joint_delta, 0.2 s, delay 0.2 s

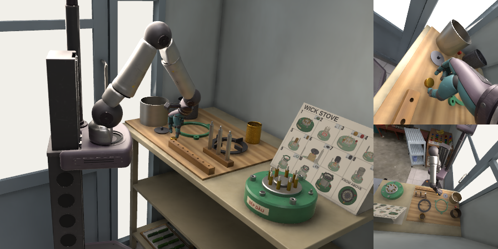R joints 6 31 27 116 37 41 -118, 370 216 51, 0 0 -100, -28 96 0, 27, tips 15 17 124, 15 76 125, 6 44 74, -10 40 66, -22 39 60. Torso joints 615. Base. Camera 6 -1458 776, 23 90 -37, 97 -22 6

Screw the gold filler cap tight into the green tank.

R501540503503503464476499t500500500i500500500m500500499r500500500l501500500 B500500500
